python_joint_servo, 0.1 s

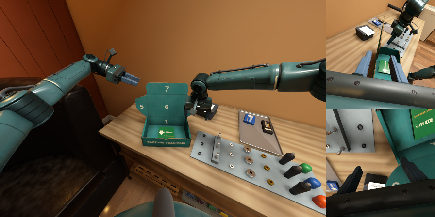R joints 111 27 -121 88 96 -71 72, 548 -170 144, 20 -14 -97, 25 96 -9, 88. L joints 89 27 -73 37 141 -86 101, 628 136 302, -1 -91 -41, -100 2 -1, 40. Torso joints 370. Base. Camera 117 0 513, 81 0 -59, 0 -100 0
right.servo_j([1.941, 0.477, -2.113, 1.544, 1.670, -1.234, 1.250])
right.gripper.move(0.088)
left.servo_j([1.550, 0.474, -1.279, 0.654, 2.468, -1.505, 1.763])
left.gripper.move(0.040)
torso.move(0.370)
base.move(0.000, 0.000, 0.000)

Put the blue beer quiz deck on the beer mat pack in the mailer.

right.servo_j([1.977, 0.612, -2.173, 1.617, 1.541, -1.209, 1.311])
left.servo_j([1.552, 0.473, -1.279, 0.652, 2.468, -1.506, 1.764])
torso.move(0.369)
